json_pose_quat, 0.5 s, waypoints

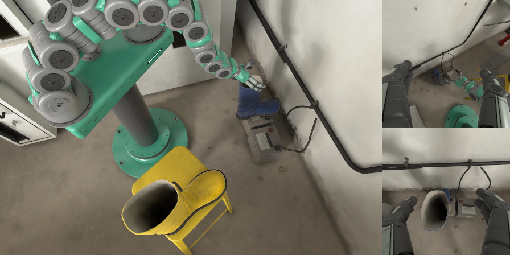R 497 423 607, 47 59 -66, 78 -62 0, 114, tips 0 -66 146, 12 64 146, -12 65 146. L 358 514 1030, 73 6 -68, 20 -97 13, 126, tips 0 75 145, 12 -74 147, -12 -74 147. Camera 690 -298 1508, -30 33 -89, 83 56 -7
{"right": {"position": [0.497, 0.423, 0.607], "rotation": [0.180, -0.820, -0.395, -0.374], "gripper": 0.114, "thumb": [0.000, -0.066, 0.146], "index": [0.012, 0.064, 0.146], "middle": [-0.012, 0.065, 0.146]}, "left": {"position": [0.358, 0.514, 1.030], "rotation": [0.020, 0.907, 0.120, 0.402], "gripper": 0.126, "thumb": [0.000, 0.075, 0.145], "index": [0.012, -0.074, 0.147], "middle": [-0.012, -0.074, 0.147]}}

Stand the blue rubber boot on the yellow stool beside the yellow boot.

{"right": {"position": [0.483, 0.469, 0.567], "rotation": [0.166, -0.834, -0.363, -0.382], "middle": [-0.012, 0.064, 0.146]}, "left": {"rotation": [0.021, 0.907, 0.119, 0.402]}}
